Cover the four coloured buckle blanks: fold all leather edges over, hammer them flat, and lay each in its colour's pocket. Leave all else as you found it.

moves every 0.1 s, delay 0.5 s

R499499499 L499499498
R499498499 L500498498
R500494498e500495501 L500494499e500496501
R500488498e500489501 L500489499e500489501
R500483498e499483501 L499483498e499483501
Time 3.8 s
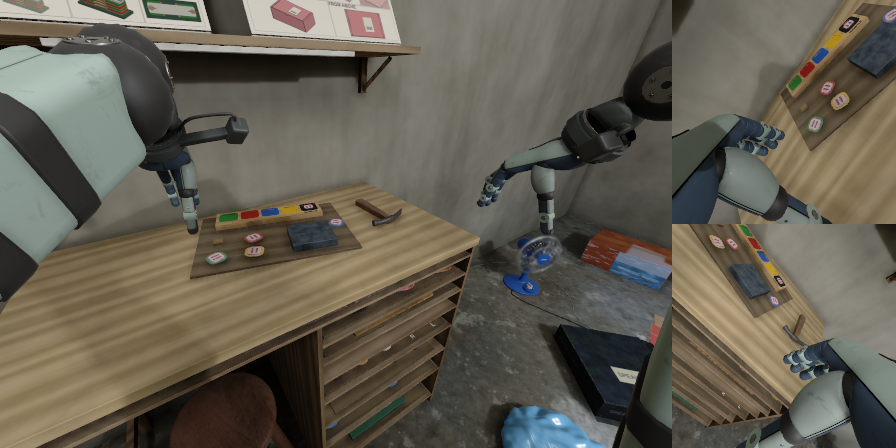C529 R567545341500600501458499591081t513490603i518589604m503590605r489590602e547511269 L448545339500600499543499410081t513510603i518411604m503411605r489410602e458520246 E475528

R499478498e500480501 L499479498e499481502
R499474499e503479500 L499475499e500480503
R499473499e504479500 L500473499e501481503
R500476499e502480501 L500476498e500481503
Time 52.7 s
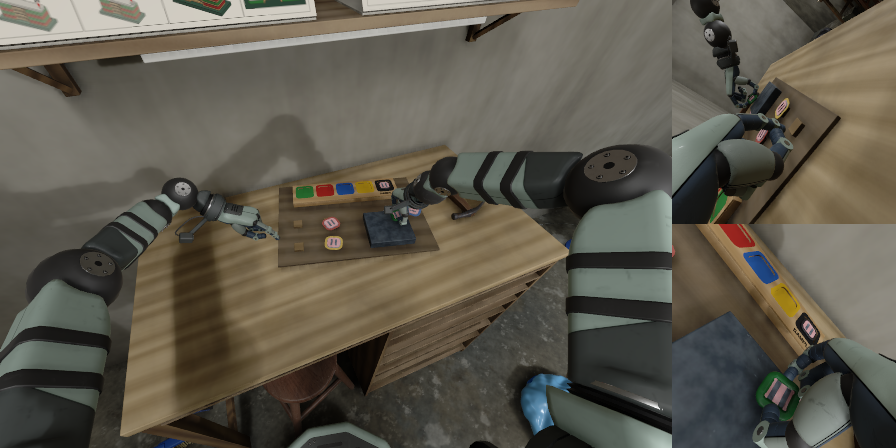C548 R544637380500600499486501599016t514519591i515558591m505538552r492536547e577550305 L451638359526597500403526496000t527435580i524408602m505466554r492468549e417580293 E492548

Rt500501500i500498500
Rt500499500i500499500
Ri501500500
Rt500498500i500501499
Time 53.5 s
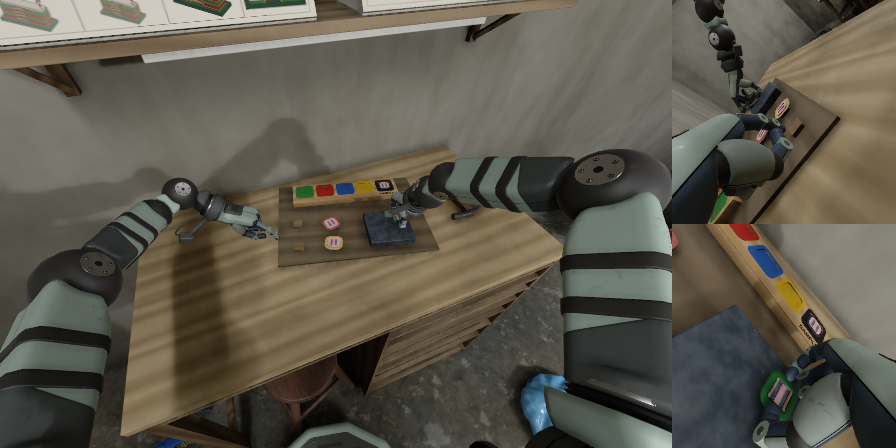C548 R544640381500600499486501599017t514519591i514559592m505538552r492536547e577551306 L451638359526597500403526496000t527435580i524408602m505466554r492468549e417580294 E492548

Rt499497500i498510501m500499507r500498505
Ri498507501m500499506r500499505
Rm500500504r500500504
Rt500501500m500500503r500500503
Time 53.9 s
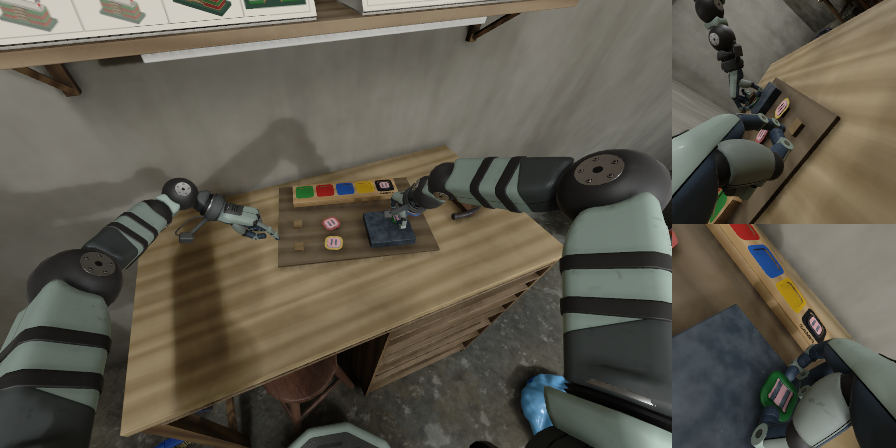C548 R544640381500600499486501599021t514516591i515560591m505538552r492536547e577552306 L451638359526597500403526496000t527435580i524408602m505466554r492468549e417580293 E492548

hold
Ri499502501
R500500499 L503499498501499500500
R500496499i499501502 L511498495501493500500
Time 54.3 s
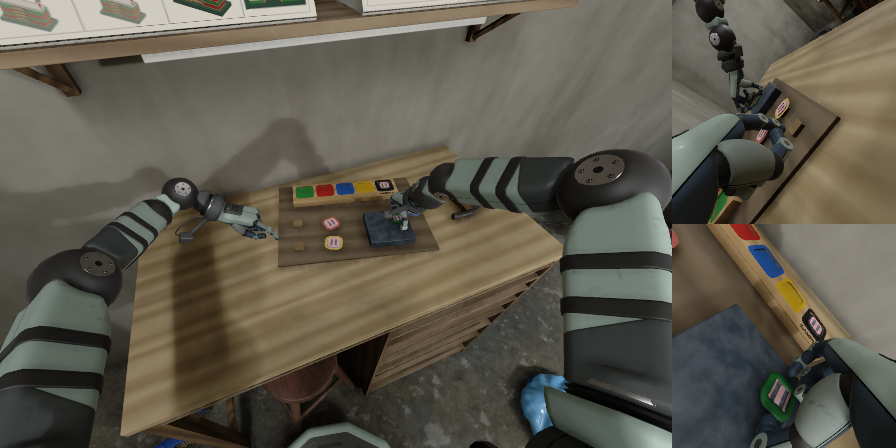C548 R544640381500600499486501599028t513511591i513568591m505536560r492534553e577552306 L451638359526597500403526496000t527435580i524408602m505466554r492468549e417580294 E492548

R501492499 L518496490500486500500
R501487499i499499501 L522494486500481500500
R500484498500499500500i500497499 L524494484501479500500
R490486494500491500500 L523497484501478500500
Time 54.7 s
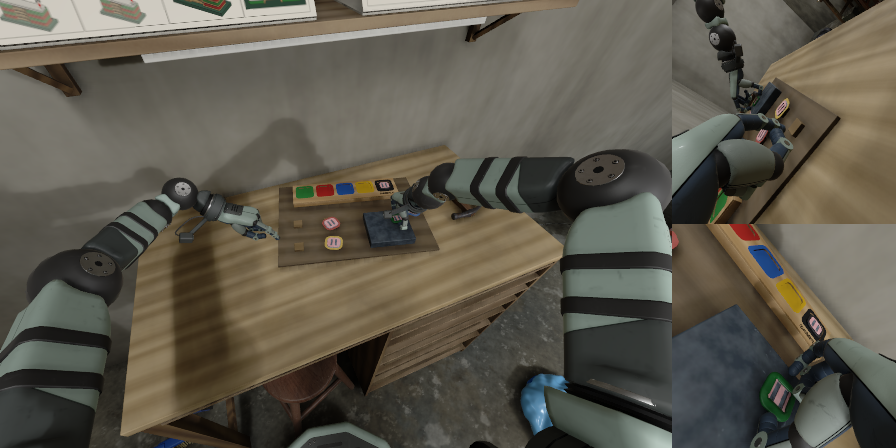C548 R544640381500600499486501599028t513512591i513569591m505536562r492534555e577552306 L452638359526597501403526495000t527435580i524408602m505466554r492468549e417579294 E492548

R477491490500482500500 L521499486500478500500
R468495487500475500500i500499500 L519500488500478500500
R465497486500473500500 L520500488501478500500
R467498486500473500500 L521500488501478499500
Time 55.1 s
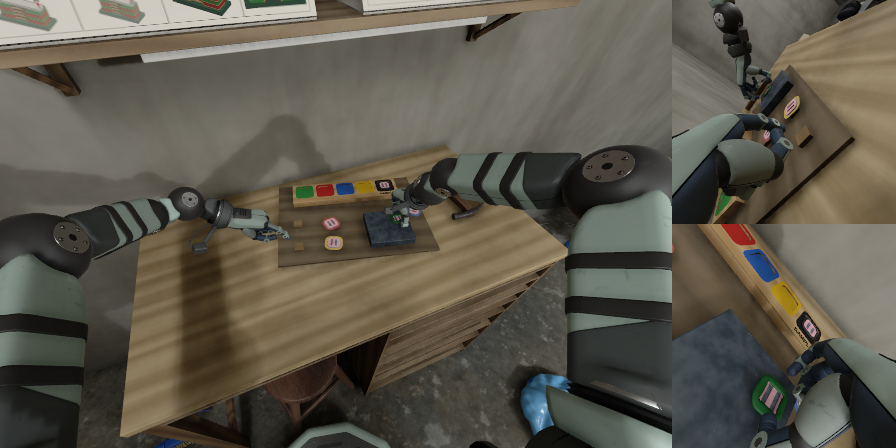C548 R544636380500600499486501599028t513512591i513569592m505536562r492534555e577549305 L460636355524597508408525472000t527435580i524408602m505466554r492468549e420557292 E492548

R469498486500473501500e493505505 L523499487501479500500
R470499487499473501500e492507506 L522499487500479500500
R469499487499473501500 L522500488500478500500
R469500487500473500500 L520500489501479500500
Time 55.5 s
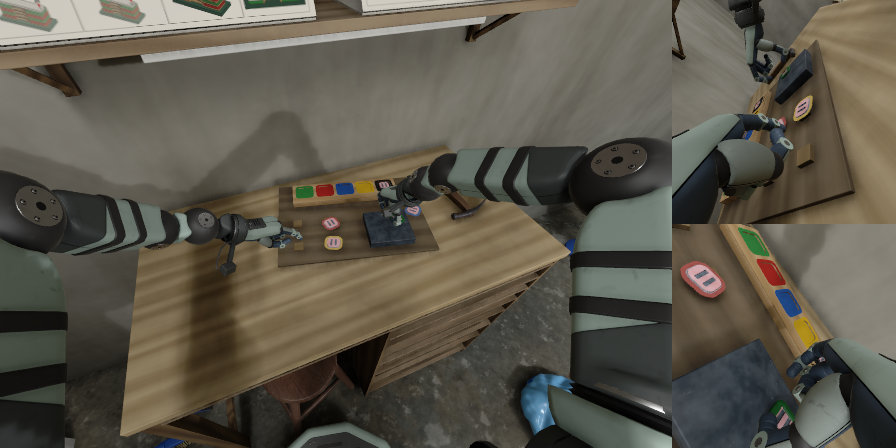C548 R532633376501600499455502589027t513512591i513567592m505536562r492534555e576547304 L468636350520597516421525444000t527435580i524408602m505466554r492468549e426543289 E492548

R471501488500473500500 L518501489501479500500
R471503488500475501500 L520502489501480500500
R471505487500477501500 L523504488500481500500
R472507487500479500500 L522505488500482500500e536506502
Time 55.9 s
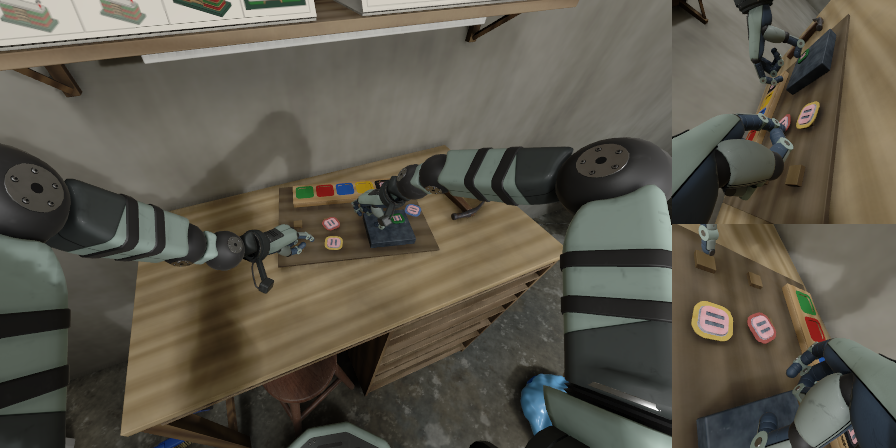C548 R519633371501600499424502565027t513512591i513567592m505536562r492534555e572548306 L477637345514597521443525422000t527435580i524408602m505466554r492468549e435537288 E492548

R476508489500481500500 L518504489501483500500e526513505
R484505493500488500500 L510503493501488500500e515512505
R493501497500495500500 L503500497
R498499498
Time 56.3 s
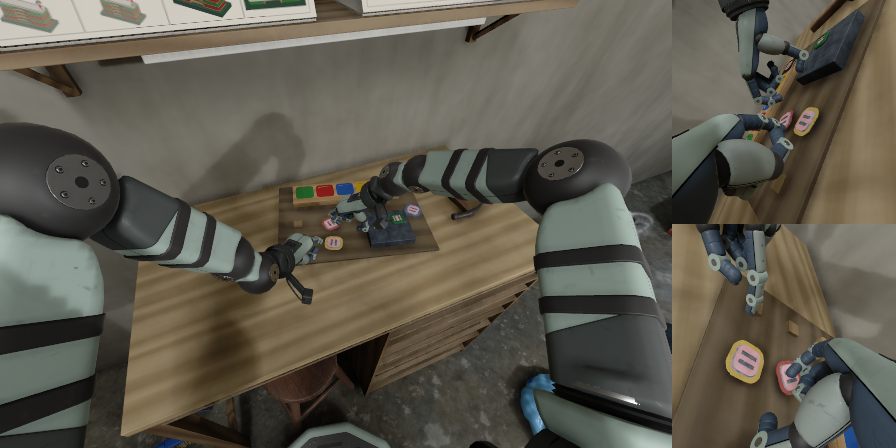C548 R506635366502600499405502533027t513512591i513567592m505536562r492534555e565551309 L486638341507597525467526409000t527435580i524408602m505466554r492468549e450534287 E492548

hold
hold
hold
L498500500
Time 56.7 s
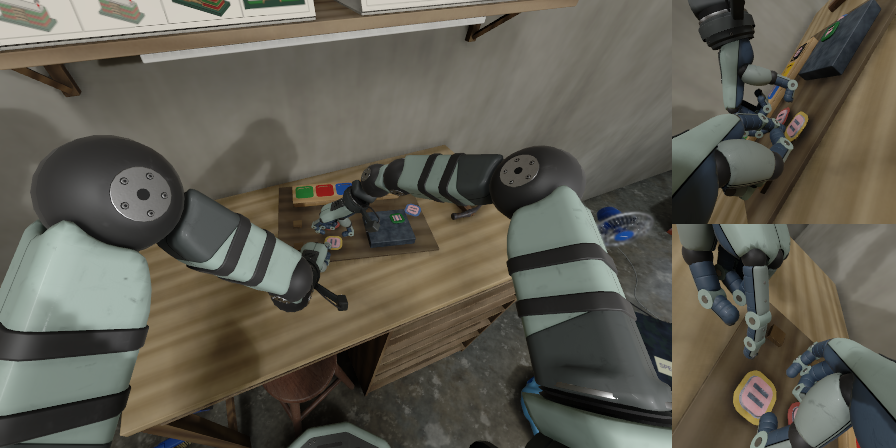C548 R499637363502600500401502514027t513512591i513567592m505536562r492534555e559554311 L491639338503596527483527405000t527435580i524408602m505466554r492468549e458537288 E492548

R501500499 L497500500
hold
R500499499 L499500499
hold
hold
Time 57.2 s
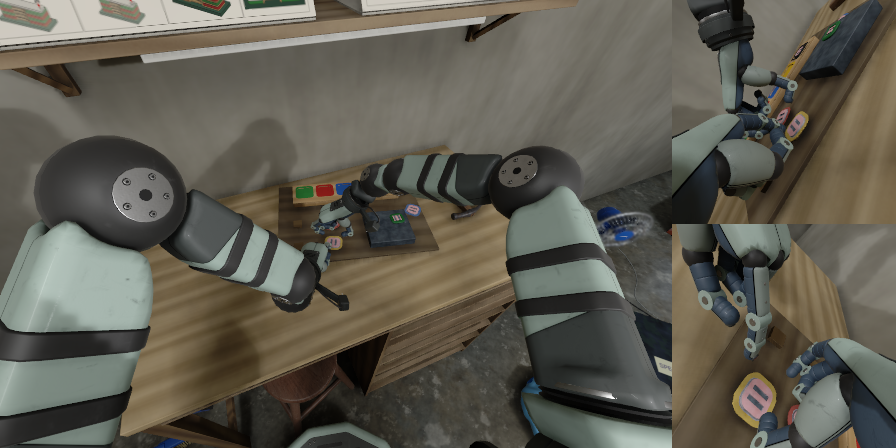C548 R499637363502600500401502514027t513512591i513567592m505536562r492534555e559554311 L491639338502596527483527405000t527435580i524408602m505466554r492468549e458537288 E492548

R499508497500497500500t500502500i500498500
R499516496500495500500
R499518496500496500500t501504499i501496499m500500499r500500499
R499512498t500502500i500498500m500501500r500500501
R500506498i500498499m500500499r500501500
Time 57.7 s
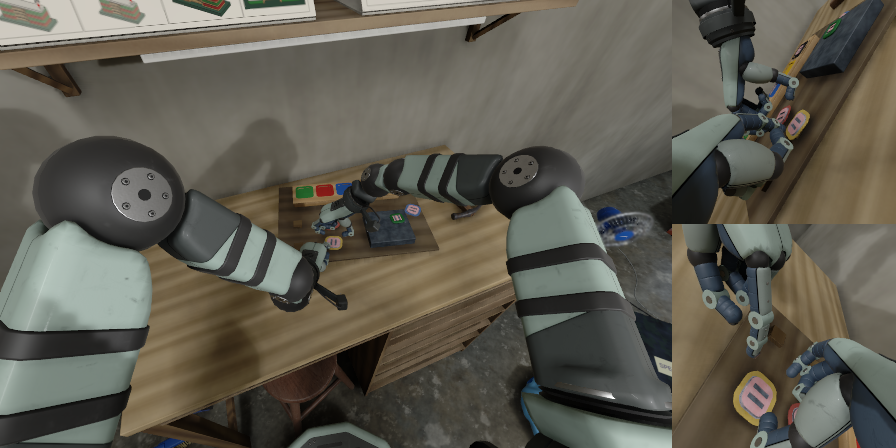C548 R500637364502600500401502514027t513512591i513567592m505536562r492534555e559554311 L490639339502596527483527405000t527435580i524408602m505466554r492468549e457537288 E492548

Rt500499500i500501500m500500501r500500501
R500501499500500500500i500499500
Rt501502499i501496500m500500499r500500499
Rt501505499i501494499m500500497r500500497
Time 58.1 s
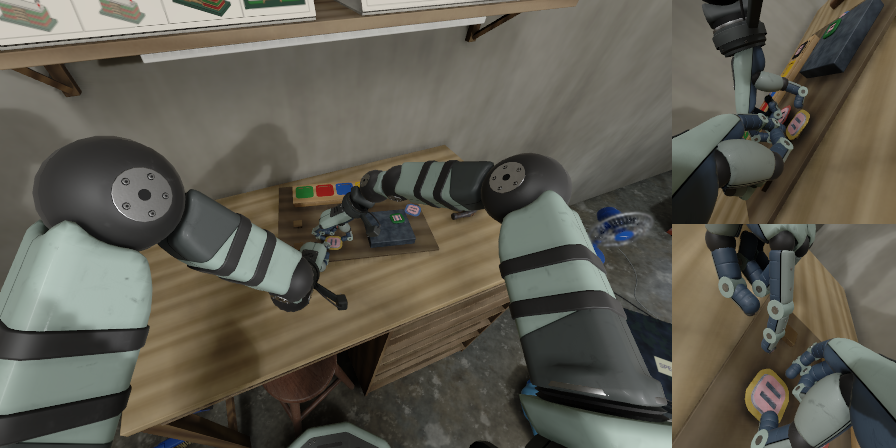C548 R499643363502600500400502509022t513515590i514563591m505537562r492534555e557558312 L490639338502596527483527405000t527435580i524408602m505466554r492468549e457537288 E492548

Rt501506499i501494499
Rt500506499i500494499m500500497
Rm500500497r500500498
Ri501494499r500500498
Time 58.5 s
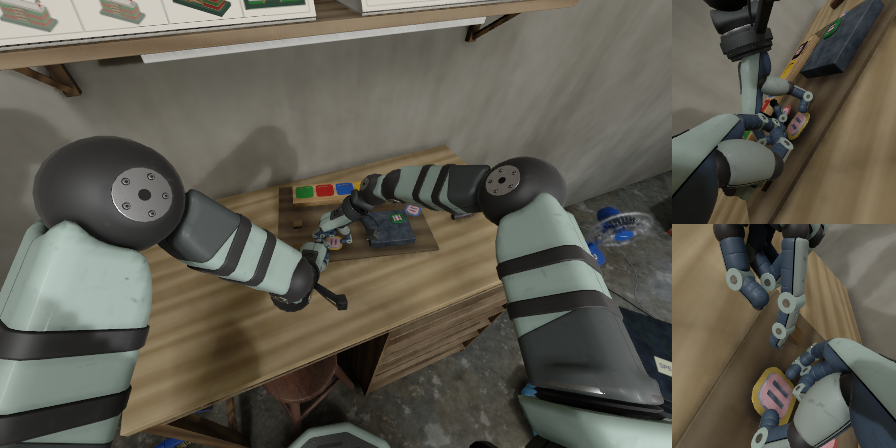C548 R499643363502600500400502509022t513515590i514563590m505537562r492534556e557558312 L490639339502596527483527405000t527435580i524408602m505466554r492468549e457537289 E492548

Rt501507499m500500497r500500498
Rr500500498
Rm500500498r500500498
R500497498m500500498r500500498
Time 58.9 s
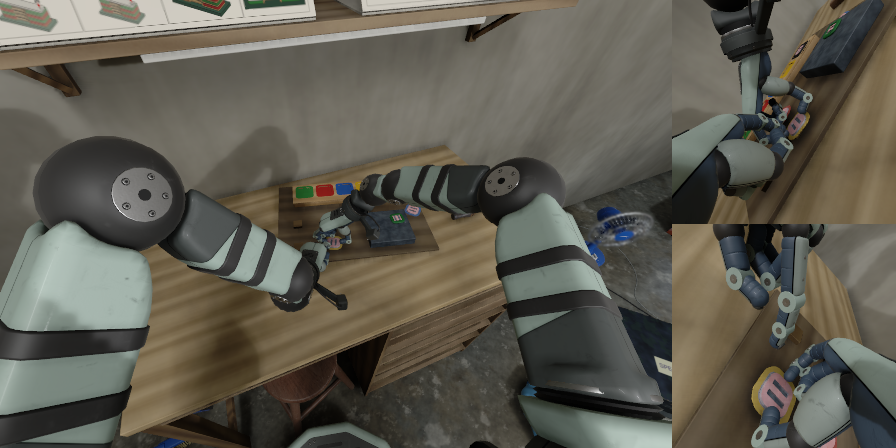C548 R499644363502600500400502509018t513517590i514559590m505537559r492534553e557558312 L490639339502596527483527405000t527435580i524408602m505466554r492468549e457537289 E492548

R500493498
R499489499t500506498m500501498r500501498
R499487499 L499500498
R496488498500498500500 L499504496e496507505
